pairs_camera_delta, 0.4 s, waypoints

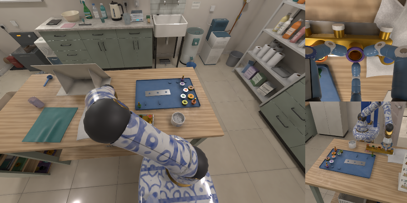R -220 102 731, 0 59 81, -88 -38 28, 34, tips 0 -27 132, 21 11 132, -21 12 132. Base. Head -4 54. Camera 1587, 0 -59 -81

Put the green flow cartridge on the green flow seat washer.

position x=+7 y=-25 z=-24 rotation rx=+0.1 ry=+0.0 rz=+0.1 grip=+15 thumb thumb_x=+0 thumb_y=-6 thumb_z=+1 index index_x=+7 index_y=+5 index_z=+1 middle middle_x=-7 middle_y=+3 middle_z=+1 | base forward=+0 left=+0 turn_left=+0.0
